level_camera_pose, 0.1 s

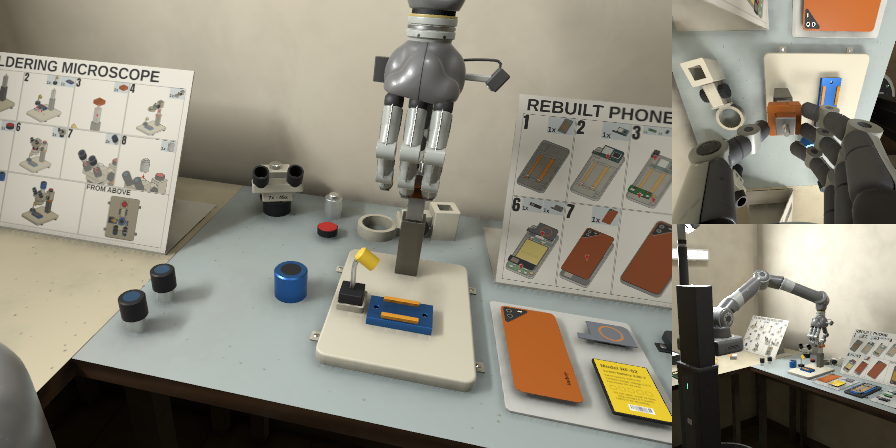R 117 233 591, -1 100 -5, -25 -6 -97, 39, tips 0 -31 175, 30 30 178, 0 31 178, -30 21 176. Base. Camera 407, 3 47 88, 100 -5 0
R529558398499600495475494403039t500500500i500500500m500500500r500500500 B500500500

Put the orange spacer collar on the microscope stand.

R529564398499600495475494403024t500513496i500492498m500489498
